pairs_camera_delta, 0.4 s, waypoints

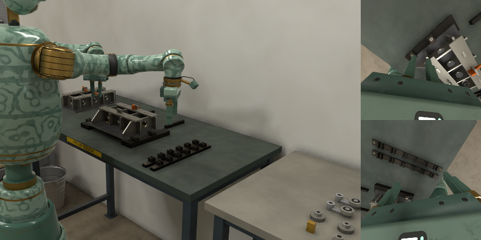R -32 -14 1483, -3 95 32, -14 32 -94, 110. L -406 -123 1890, -3 95 32, 99 7 -12, 24. Base. Camera 650, 3 -95 -32

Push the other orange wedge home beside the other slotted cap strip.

R: position x=+0 y=+0 z=+1 | L: position x=+0 y=+0 z=+1 rotation rx=+0.0 ry=+0.0 rz=+0.1 | base forward=-8 left=-22 turn_left=+5.0
